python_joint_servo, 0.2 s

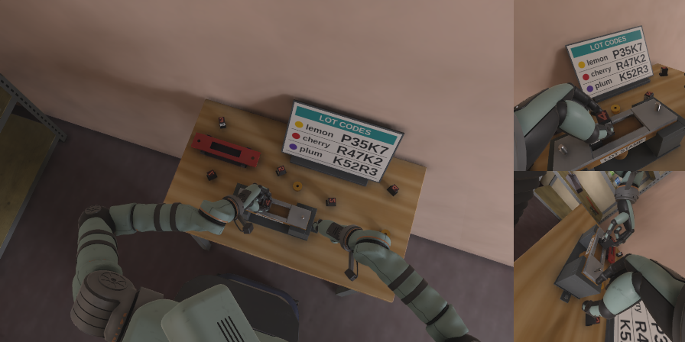R joints 32 63 -50 124 80 -54 -5, 364 -151 975, 16 2 -99, 26 96 6, 20, tips 12 17 104, 13 63 105, 5 36 63. L joints 30 39 -57 123 31 -71 111, 388 20 972, 5 -56 -83, -100 -1 -5, 7, tips 13 -26 104, 13 -54 105, 5 -37 53. Torso joints 368. Base. Camera 101 -62 2256, 27 10 -96, 32 -95 -1
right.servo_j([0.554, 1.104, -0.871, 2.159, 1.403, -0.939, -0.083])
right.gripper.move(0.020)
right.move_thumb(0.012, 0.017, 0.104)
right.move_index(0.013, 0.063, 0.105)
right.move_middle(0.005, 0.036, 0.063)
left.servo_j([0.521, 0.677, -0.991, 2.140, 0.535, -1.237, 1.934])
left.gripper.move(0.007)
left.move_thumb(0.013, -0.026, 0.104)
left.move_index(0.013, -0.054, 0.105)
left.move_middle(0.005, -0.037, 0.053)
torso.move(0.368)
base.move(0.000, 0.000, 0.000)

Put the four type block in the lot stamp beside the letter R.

right.servo_j([0.536, 1.172, -0.874, 2.130, 1.555, -0.871, -0.413])
right.move_thumb(0.012, 0.016, 0.104)
right.move_middle(0.005, 0.036, 0.062)
left.servo_j([0.522, 0.677, -0.991, 2.140, 0.536, -1.238, 1.934])
left.gripper.move(0.000)
left.move_thumb(0.014, -0.039, 0.099)
left.move_index(0.015, -0.040, 0.100)
left.move_middle(0.005, -0.038, 0.053)
